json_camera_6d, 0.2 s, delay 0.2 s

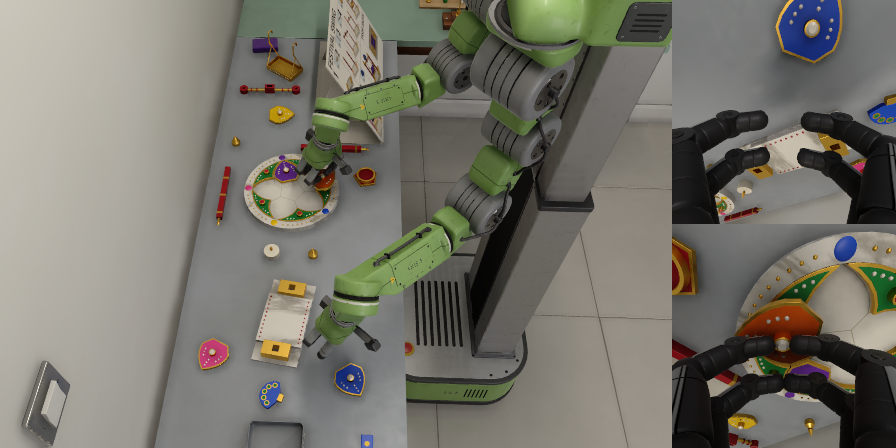R -49 -127 1578, -16 42 89, -70 59 -40, 10, tips 18 -14 130, 18 12 130, -18 6 128, -18 -8 128. L -12 227 1296, -18 42 89, -66 62 -43, 26, tips 18 21 130, 18 -21 131, -18 -20 131, -18 20 130. Base. Camera 1269, 0 -58 -82
{"right": {"position": [-0.049, -0.127, 1.578], "rotation": [0.694, 0.691, -0.205, -0.702, 0.585, -0.405], "gripper": 0.010, "thumb": [0.018, -0.014, 0.130], "index": [0.018, 0.012, 0.130], "middle": [-0.018, 0.006, 0.128], "ring": [-0.018, -0.008, 0.128]}, "left": {"position": [-0.012, 0.227, 1.296], "rotation": [0.729, 0.664, -0.165, -0.659, 0.616, -0.431], "gripper": 0.026, "thumb": [0.018, 0.021, 0.130], "index": [0.018, -0.021, 0.131], "middle": [-0.018, -0.020, 0.131], "ring": [-0.018, 0.020, 0.130]}, "base": [0.000, 0.000, 0.000]}

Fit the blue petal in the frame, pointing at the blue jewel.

{"right": {"position": [-0.076, -0.142, 1.597], "rotation": [0.594, 0.766, -0.247, -0.792, 0.504, -0.345], "gripper": 0.000, "thumb": [0.018, -0.008, 0.128], "index": [0.018, 0.003, 0.126], "middle": [-0.018, 0.003, 0.126], "ring": [-0.018, -0.003, 0.127]}, "left": {"position": [0.011, 0.283, 1.280], "rotation": [0.819, 0.564, -0.106, -0.538, 0.689, -0.485], "gripper": 0.025, "thumb": [0.018, 0.021, 0.130], "index": [0.018, -0.021, 0.131], "middle": [-0.018, -0.020, 0.131], "ring": [-0.018, 0.020, 0.130]}, "base": [0.000, 0.000, 0.000]}
